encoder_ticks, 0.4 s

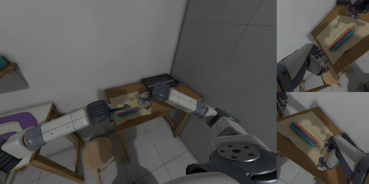R joints 35 54 -34 128 43 -86 41, 494 -241 54, 1 -4 -100, 99 14 0, 26, tips 16 19 107, 16 75 107, 6 44 74, -10 40 66, -21 39 60. L joints 71 20 -79 117 39 -96 78, 478 -24 61, 0 -1 -100, -98 17 0, 44, tips 15 -17 124, 21 -77 125, 4 -76 125, -12 -77 122, -28 -79 109. Torso joints 518. Camera 128 -34 520, 71 -31 -63, -40 -92 0
2442,2666,1662,3501,2533,1068,2515,26,16,19,107,16,75,107,6,44,74,-10,40,66,-21,39,60,2853,2278,1154,3383,2490,960,2936,44,15,-17,124,21,-77,125,4,-76,125,-12,-77,122,-28,-79,109,518

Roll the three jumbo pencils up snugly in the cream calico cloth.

2405,2730,1715,3507,2609,1131,2484,26,16,19,107,16,75,107,6,44,75,-10,40,66,-21,39,60,2853,2278,1154,3382,2490,959,2936,44,15,-18,124,21,-76,126,4,-76,125,-12,-77,122,-28,-79,109,518
